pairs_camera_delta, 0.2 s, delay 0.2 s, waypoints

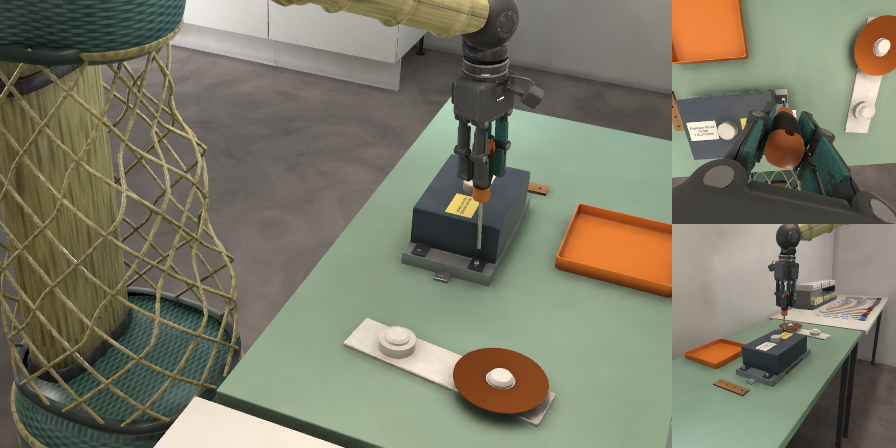R 219 -87 1391, 5 86 51, -71 39 -59, 30. Camera 1701, 3 -84 -54

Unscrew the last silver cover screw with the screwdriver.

position x=-11 y=-3 z=+5 rotation rx=+1.3 ry=+37.7 rz=+18.4 grip=-9
